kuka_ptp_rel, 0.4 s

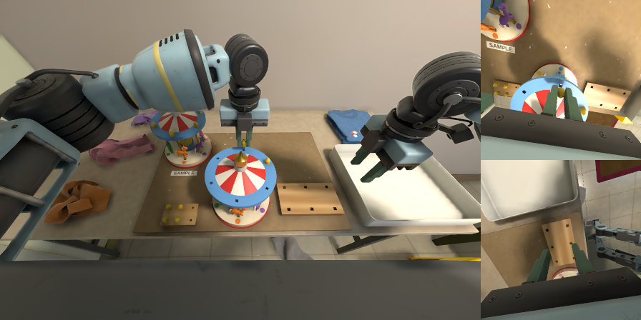R joints 136 65 -105 124 -80 89 -33, 403 -299 213, 0 0 -100, -100 -1 0, 43. L joints 116 9 -84 83 92 -96 -106, 501 -10 210, -1 -1 -100, 0 -100 1, 13. Torso joints 431. Base. Head 0 51. Camera 176 0 535, 62 0 -78, 0 -100 0

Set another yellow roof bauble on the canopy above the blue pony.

L: PTP_REL {A1 -0.51, A2 -0.36, A3 -0.40, A4 -0.68, A5 -0.19, A6 -0.08, A7 -0.36}
L: GRIP(0.4)
